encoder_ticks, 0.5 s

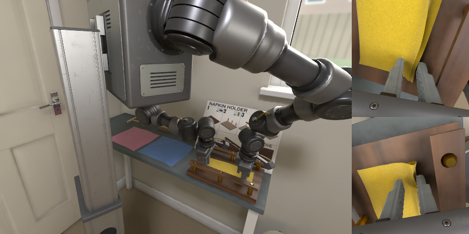R joints 69 27 -124 98 -39 -32 38, 438 -192 53, 19 8 -98, -89 -42 -20, 20. L joints 16 -2 -71 87 33 -95 153, 362 -32 53, 19 8 -98, -89 -41 -21, 20. Torso joints 934. Base. Camera -165 -554 576, 51 77 -37, 84 -54 3
2834,2356,642,3168,1605,1684,2481,20,2230,2028,1235,3034,2418,966,3791,20,934,0,0,2048

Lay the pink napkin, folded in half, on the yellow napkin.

2870,2374,657,3235,1549,1672,2534,20,2281,2053,1154,3110,2442,902,3853,20,934,0,0,2048
